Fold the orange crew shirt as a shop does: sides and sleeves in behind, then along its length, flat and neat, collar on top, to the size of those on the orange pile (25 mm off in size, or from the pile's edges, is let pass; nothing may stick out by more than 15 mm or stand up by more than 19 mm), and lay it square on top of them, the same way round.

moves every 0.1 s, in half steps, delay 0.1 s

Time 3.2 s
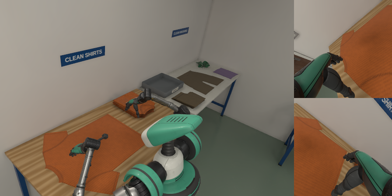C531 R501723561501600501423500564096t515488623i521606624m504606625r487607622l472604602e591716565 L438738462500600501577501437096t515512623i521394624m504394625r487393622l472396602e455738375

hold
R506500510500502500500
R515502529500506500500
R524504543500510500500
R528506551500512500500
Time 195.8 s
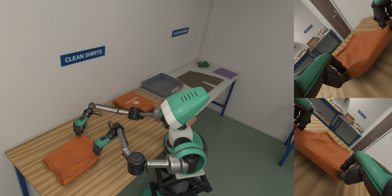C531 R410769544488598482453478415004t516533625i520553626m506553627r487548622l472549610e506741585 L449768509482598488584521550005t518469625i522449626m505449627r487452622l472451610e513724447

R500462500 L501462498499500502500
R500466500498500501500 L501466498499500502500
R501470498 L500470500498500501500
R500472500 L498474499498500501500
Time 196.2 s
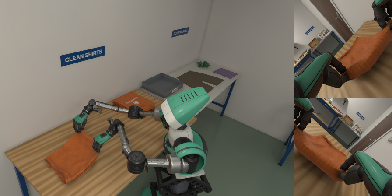C531 R410762544488597480453477415004t516533625i520553626m506553627r487548622l472549610e505738585 L449761508481597487584523549005t518469625i522449626m506449627r487452622l472451610e512721446

R500476500499500502500 L500476500
R500484500 L500484500
hold
L500498500
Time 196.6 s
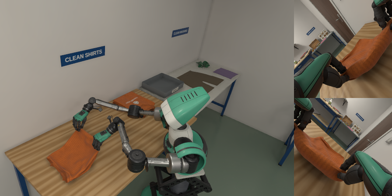C531 R410758544487597480453476415004t516534625i520553626m506553627r487548622l472549610e505737585 L449757508481597486584524549005t518469625i522449626m506449627r487452622l472451610e512719447

hold
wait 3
R501490498 L500490500
R501482498 L501482498499500502500
R501476498 L501476498e500482500
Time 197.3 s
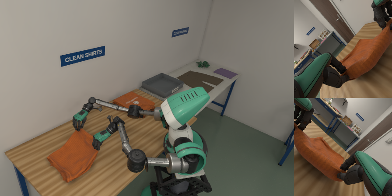C531 R410757544487597480453476415004t516534625i520553626m506553627r487548622l472549610e505736585 L448756508481597486584524549005t518469625i522449626m506449627r487452622l472451610e512719447

R500476500498500501500 L501476498
R500474500 L500474500498500499500
R500472500 L500472500
R501470498 L500470500498500501500
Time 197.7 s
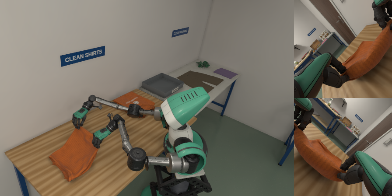C531 R410752544486597479453475415004t516534625i520553626m506553627r487548622l472549610e504734585 L448751508480597485584525549005t518469625i522449626m506449627r487452622l472451610e512716447

R501468498499500502500 L501468498
R501466498 L501466498
R502462499498500501500 L501462498499500502500
R502460499498500501500 L500460500
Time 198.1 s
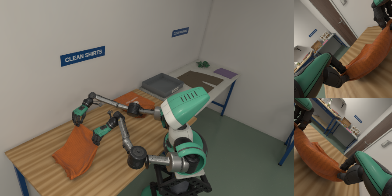C531 R409746543485597479453474416004t516534625i520553626m506553627r487548622l472549610e503732584 L448745508479597484583526549005t518469625i522449626m506449627r487452622l472451610e513713447

R502458499e497478503 L502456501497500503500
R501452498497500503500e498472501 L502454499e501472504
R500450500 L502452499497500503500
R502446499497500503500 L501446498
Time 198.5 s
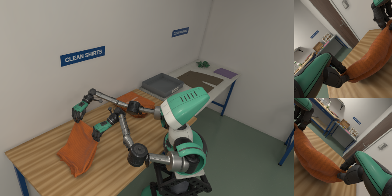C531 R409737543484596477453472416004t516534625i520553626m506553627r487548622l472549610e503727584 L448736507478596483583528548005t518469625i522449626m506449627r487452622l472451610e513709448

R504446499 L502446499498500501500e506464508
R502442499497500503500 L502440499497500503500e511450505
R504436499497500503500 L502436499e513448507
R509430498497502503500 L505428497497502503500
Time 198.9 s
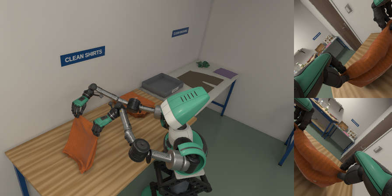C531 R409726543482595475454470417004t516534625i520553626m506553627r487548622l472549610e502721583 L448725507476595481582530548005t518469625i522448626m506449627r487452622l472451610e515702449

R515426498497504503500 L508424494495504505500e518448501
R519424497495506505500 L513422489495506505500e520446493
R523424498495508505500 L515424483497508505500e522452481
R528432495495508505500 L517432482497510505500e519462476
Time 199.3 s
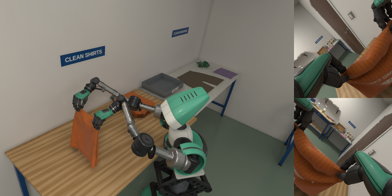C531 R412711542479594473452466419004t516534625i520553626m506553627r487548622l472549610e502716583 L450710505473594479583534544005t518469625i522448626m506449627r487452622l472451610e518691449

R533448492497510503500 L518448480497510505500e522462471
R535466493497512503500 L520466478497512503500e520470464
R539480492497512503500 L523480475498512501500
R549488488497514503500 L527488468498516501500
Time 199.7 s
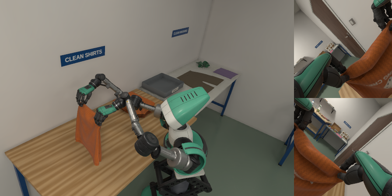C531 R418702541474593473447463424004t516534625i520553626m506553627r487548622l472549610e504717588 L453701501469593479585537537005t518468625i522448626m506449627r487452622l472451610e522684443

R558492484498518501500 L530490462497518503500
R565492480498520501500 L535492460499520504500
R570492479498520501500 L538492458499520502500
R571494479499522502500 L538494458499522502500
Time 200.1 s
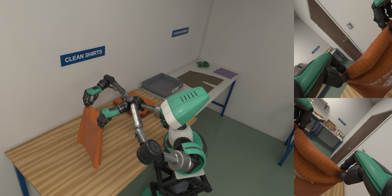C531 R430700538469592475439460432004t516534625i520553626m506553627r487548622l472549610e508724597 L459700494464592482588540525005t519468625i522448626m506449627r487452622l472451610e525684430

R571496479500522500500 L538494458498522501500
R570496477500520500500e518500527 L535496460498522501500
R566498478498518499500 L534498463499520502500e534512439
R561498479498516501500 L533500467499518502500
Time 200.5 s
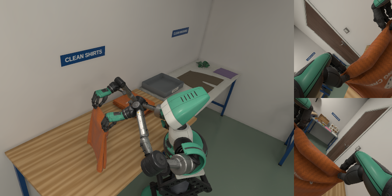C531 R444699533464591479430459442004t515534625i520553626m506553627r487548622l472549610e512727603 L466699486460591487590541511004t520468625i522448626m506449627r487452622l472451610e531687416

R558500482500516500500 L532498471499516502500
R554500483500514500500 L529500475500514500500
R552498484500514500500 L527498476500512500500e522522464
R548498483500512500500 L524498477499512502500e519526468
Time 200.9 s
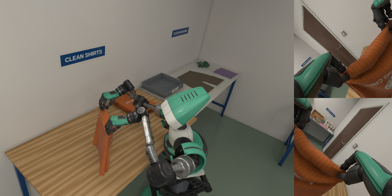C531 R455699530461590482424457450004t515534625i520553626m506553628r487549622l472549610e514727606 L472698480458590491591542501004t520468625i522448626m506449626r487452622l472451610e538690405

R545498485499512502500 L524500479498512501500e523520469
R541500486499510502500 L523500481498510501500
R540500488500510500500 L523498483500510500500
R538498487500508500500 L521498485500510500500
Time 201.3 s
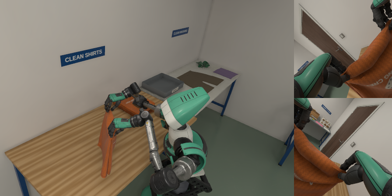C531 R464699527458590485421456457004t515534625i520553626m506553628r487549622l472549610e514726606 L477699476456590494590543494004t520468625i522448626m506449626r487452622l472451610e542694399

R534498488502508501500 L520498487500508500500
R530500489502508501500 L518500488500508500500
R527500491500506500500 L516500488500506500500
R527500492500506500500 L515500489499506502500
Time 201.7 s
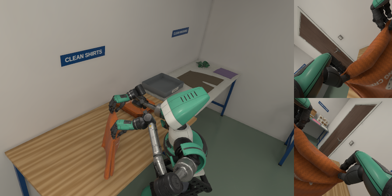C531 R471699525457589488419456462004t514534625i520553626m506554628r487549622l472549610e513723605 L481699474456590496589543488004t521468625i522448626m506450626r487452622l472451610e547697395

R525500492500506500500 L515498491499506502500
R523498491 L515498491500506500500
R520498493500504500500 L513498491500506500500
R520498495500506500500 L510498492
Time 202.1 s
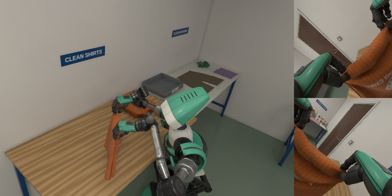C531 R475699524456589489418455464004t514534625i520553626m506554628r487549622l472549610e511722603 L483699472455589498589544485004t521468625i522448626m505450626r487452622l472451610e550699392

R518500494 L510500494500504500500
R511500497 L507500496
R504500499
R502498501
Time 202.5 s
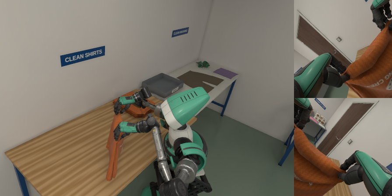C531 R478699523456589490417455466004t514534625i520553626m506554628r487549622l472549610e511721602 L485699470455589499588544483004t521468625i522448626m505450626r487452622l472451610e552700390

hold
hold
hold
hold
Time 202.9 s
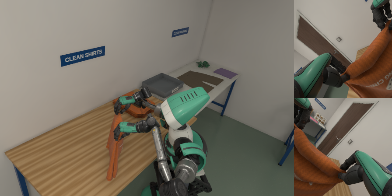C531 R478699523456589490417455466004t514534625i520553626m506554628r487549622l472549610e510721602 L485699470455589499588544483004t521468625i522448626m505450626r487452622l472451610e552700390

hold
hold
L502498501
hold
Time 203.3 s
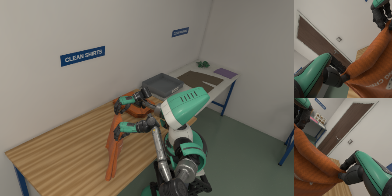C531 R478699523456589490417455466004t514534625i520553626m506554628r487549622l472549610e510721602 L485699470455589499588544483004t521468625i522448626m505450626r487452622l472451610e552700390

hold
hold
hold
hold
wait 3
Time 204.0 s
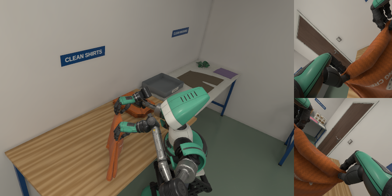C531 R478699523456589490417455466004t514534625i520553626m506554628r487549622l472549610e510721602 L485699470455589499588544483004t521468625i522448626m505450626r487452622l472451610e552700390

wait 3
B498498494
B493492482
B487486465
L506496510499500502500 B481480450
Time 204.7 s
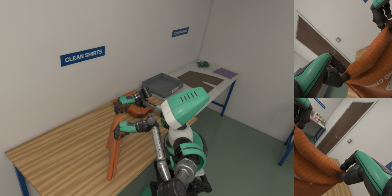C531 R479699525456589491416456468004t514534625i520553626m506554628r487549622l472549610e513721605 L485699473455590500588544481004t521468625i522448626m505450626r487452622l472451610e551700392

B477476437
B473472429
B472472425
B472472427
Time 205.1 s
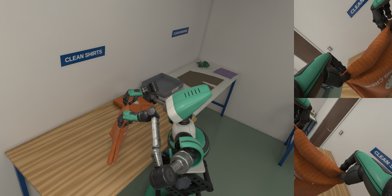C531 R492699556455589498412455482004t514534625i520552626m506554628r487549622l472549610e538721627 L489699503456589508583544467003t521468625i522448626m505450626r487452622l472451610e540700411

B475475433
B479478444
B485484458
L495500495 B491490475
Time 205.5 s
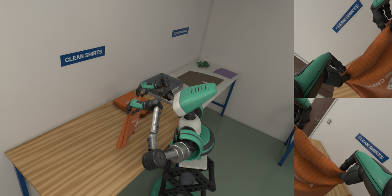C531 R512699586455589506411455499004t513534625i520552626m506554628r487549622l472549610e570721647 L499698535457589515576544452003t522467625i522448626m505451626r487452622l472451610e532700434

B497495487
B502493485
B504485471
R500500506500502500500 B505476455
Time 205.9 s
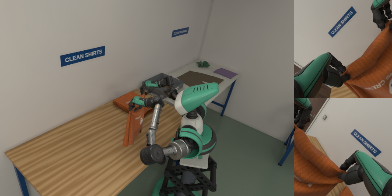C531 R518699593456589509411455504004t513534625i520552626m506554628r487549622l472549610e580721652 L502698543459589518573545448003t522467625i522448626m505451626r487452622l472451610e530700442

B506469442
B507465432
B507463427
B508463427
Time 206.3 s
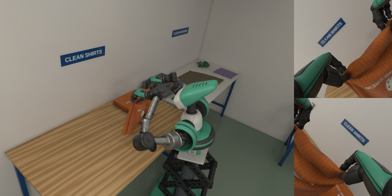C531 R530699621458589516412455518004t513534625i520552626m506554628r487549623l472549610e600720668 L507699573462589524564544437003t523467625i522448626m505451625r487452622l472451610e518700469

B507465431
B506469439
B505476452
B504484468
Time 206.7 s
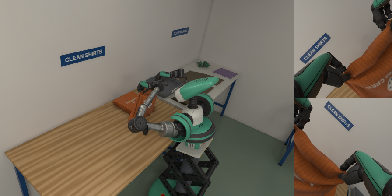C531 R550699651462589524417455535004t512534625i520552626m506554628r487549623l472549610e628720683 L518699609467589531551544426002t523467625i522448626m505452625r487452622l472451610e510700503

B502493485
hold
hold
hold
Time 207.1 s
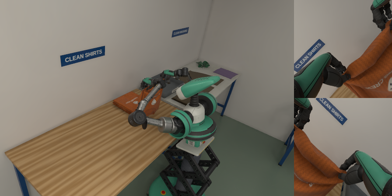C531 R558699658463589526420455539004t512534625i520552626m506554628r487549623l472549610e637720687 L523698618469589533546544423002t524467625i522448626m505452625r487452622l472451610e509700514

hold
hold
hold
hold
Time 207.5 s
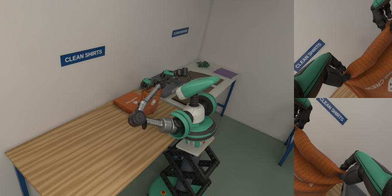C531 R558699658463589526420455539004t512534625i520552626m506554628r487549623l472549610e637720687 L523698618469589533546544423002t524467625i522448626m505452625r487452622l472451610e509700514

hold
hold
hold
hold
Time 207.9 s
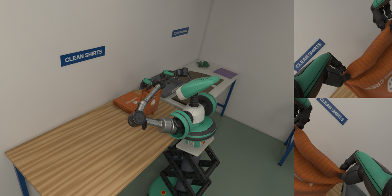C531 R557699658463589526420455539004t512534625i520552626m506554628r487549623l472549610e637720687 L523699618469589533546544423002t524467625i522448626m505452625r487452622l472451610e509700514

R505500503 L506500502
R513500507 L511500505
R516500510500498500500 L516498508
R518498511 L518498511
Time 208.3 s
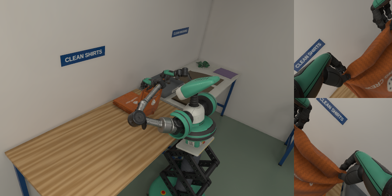C531 R558699659463589526420455539004t512534625i520552626m506554628r487549623l472549610e639721687 L524699618469589533546544423002t524467625i522448626m505452625r487452622l472451610e509700515

R520500511 L520500511
R519500513 L519502513500498500500
R521502516 L521502514
R522502518 L524502519
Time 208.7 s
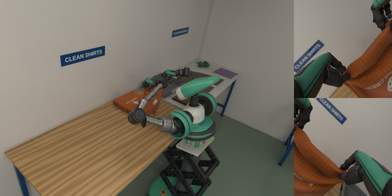C531 R562700661463589526419455539004t512534625i520552626m506554628r487549623l472549610e643722688 L528699621469589533547544424002t524467625i522448626m505452625r487452622l472451610e508698519

R525504523500498500500 L527504522
R526506525 L529506524500498500500
R527508530500498500500 L528508526
R527510532500498500500 L527510530500498500500
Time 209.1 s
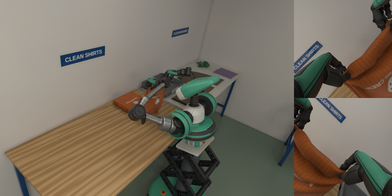C531 R567701665463589526419455538004t512534625i520552626m506554628r487549623l472549610e651725688 L533700625469589533548544424002t524467625i522448626m505452625r487452622l472451610e508695526

R525518538500498500500 L528520534500498500500e507484545
R521526540500498500500 L525526538500496500500e507486545
R509524537500498500500e557512488 L514524535
R494518531e529508493 L497518528
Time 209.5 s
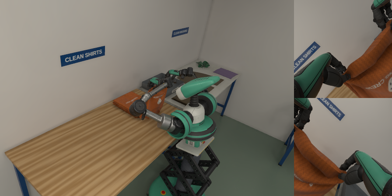C531 R571704673462589525418455536004t512534625i520552626m506554628r487549623l472549610e663729686 L538704632468589532549544425002t524467625i522448626m505452625r487452622l472451610e509692535

R475510531e498508499 L476510529
R460506533 L458506533500500500500
R453504539 L451504539
R452502543 L450502541
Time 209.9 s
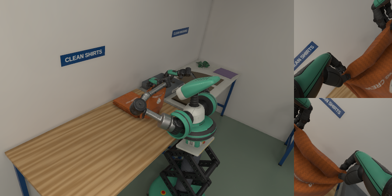C531 R568707679462589525418456536004t512534625i520552626m506554628r487549623l472549610e664731686 L535707638468589532550544425002t524467625i522448626m505452625r487452622l472451610e509694538

R455504538 L456506536
R460504533 L461506531
R466504528 L464506526
R469506525 L469506525e499504504
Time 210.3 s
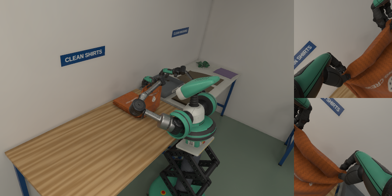C531 R558708687463589525418456536004t512534625i520552626m506554628r487549623l472549610e657732687 L525708646468590531550544425002t524467625i522448626m505452625r487452622l472451610e508697540

R472506522 L472506522
R476508521 L474506520
R479506517 L477506517
R481506516 L480506513
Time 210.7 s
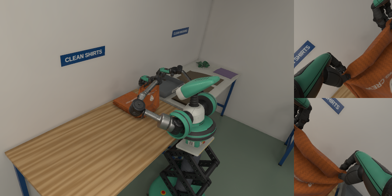C531 R552710692463589525418456536004t512534625i520552626m506554628r487549623l472549610e652733687 L519709651468589531549544425002t524467625i522448626m505452625r487452622l472451610e508698542

R484504512 L484504512
R487504511 L487504511
R487502509 L489504510
R490502508 L490504508
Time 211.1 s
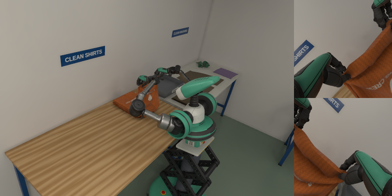C531 R549711695463589525418456536004t512534625i520552626m506554628r487549623l472549610e650734687 L516710654468589532550544425002t524467625i522448626m505452625r487452622l472451610e508699543

R493502504 L493500504
R498500501
hold
hold
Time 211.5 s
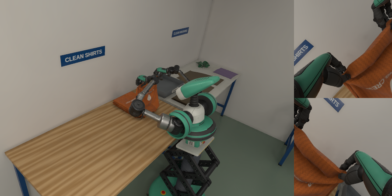C531 R547712696463589525418456536004t512534625i520552626m506554628r487549623l472549610e649734687 L514711655468589532549544425002t524467625i522448626m505452625r487452622l472451610e508700543

hold
hold
R502498499
hold
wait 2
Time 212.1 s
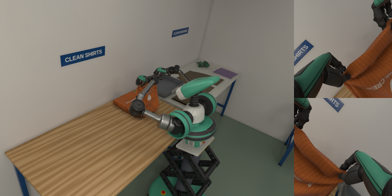C531 R547712696462589525418455536004t512534625i520552626m506554628r487549623l472549610e649734687 L514711655468589532549544425002t524467625i522448626m505452625r487452622l472451610e508700543

hold
R495502505 L493502504
R487506511 L487506509
R482510514 L482510514
R479510515 L479512515
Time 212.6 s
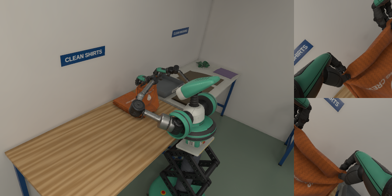C531 R545712698463589525418456536004t512534625i520552626m506554628r487549623l472549610e648734687 L513712656468589532549544425002t524467625i522448626m505452625r487452622l472451610e508700544

R477512517 L477512517
R474514520 L475514518e500504506
R471518524 L470518521e501504511
R466522526 L464522526
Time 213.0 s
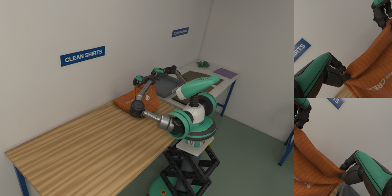C531 R540715701463589525418456536004t512534625i520552626m506554628r487549623l472549610e645735686 L508715660468589531550544425002t524467625i522448626m505452625r487452622l472451610e508702545

R461528529 L461528529
R458530533 L459530531
R456534534 L455536532
R456540534499500502500 L455540532
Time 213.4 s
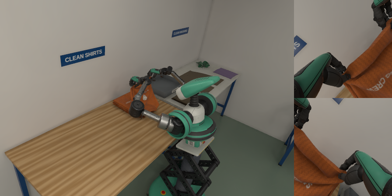C531 R532721707463590525418456536004t512534625i520552626m506554628r487549623l472549610e641737685 L500721666468590531550544425002t524467625i522448626m505452625r487452622l472451610e508705548

R454546535 L452546533e503516521
R452552535 L450550534
R452556535 L450554534
R452560535 L450560533
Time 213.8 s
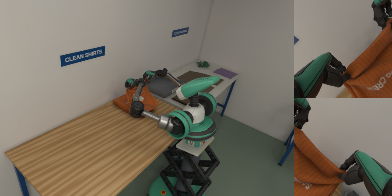C531 R523731714462589524418456536004t512534625i520552626m506554628r487549623l472549610e635740684 L490730673469590531550543425002t524467625i522448626m505452625r487452622l472451610e508708553

R454560534 L453562531501500502500
R457560532 L455562530
R459560531 L459560529
R462558527 L462558527
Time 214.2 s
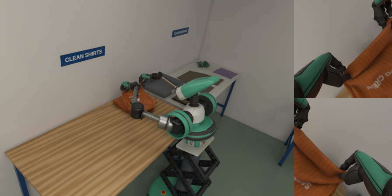C531 R513744721463590524417456535004t512534625i520552626m506554628r487549623l472549610e628742681 L480743679468590531549544425002t524467625i522448626m505452625r487452622l472451610e509715558

R465554524 L465554524e511522528
R467550523e474500489 L468550521e514518526
R472544520 L471544517
R477538517 L476540514
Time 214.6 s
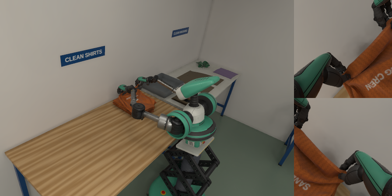C531 R506755726462589524417456535004t512534625i520552626m506554628r487549623l472549610e622744678 L473754684468590531549544425002t524467625i522448626m505452625r487452622l472451610e512720564

R480538511 L480536511
R482534512 L482532512
R485526511 L483526510
R489524510500502500500 L487524509
